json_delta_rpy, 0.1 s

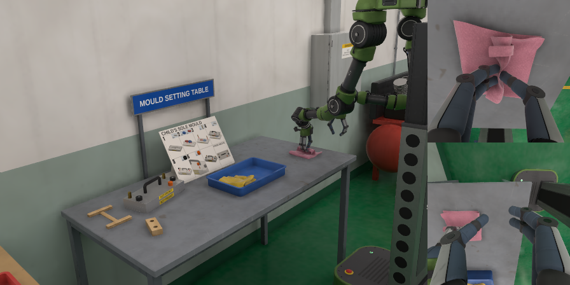R 393 -97 136, 0 0 -100, -99 -11 0, 35, tips 0 -26 146, 12 25 146, -12 25 146. L 530 20 35, 0 0 -100, -3 -100 0, 0, tips 0 9 145, 12 -6 147, -12 -6 147. Base. Camera -810 1998 833, 70 -64 -30, -69 -73 -5

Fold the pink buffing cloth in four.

{}
